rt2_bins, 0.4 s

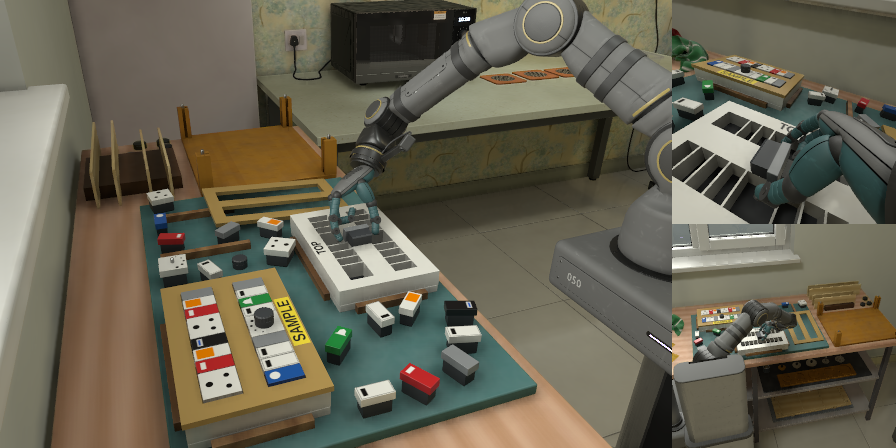R 422 -283 869, 0 57 -82, 100 0 0, 35, tips 12 6 104, 13 72 105, 5 37 62. Base. Camera 755 488 1321, -32 -83 -46, -93 36 0

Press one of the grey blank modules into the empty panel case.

0 128 125 127 164 128 130 143 128 128 128 128 128 128 128 128 128 128 128 128
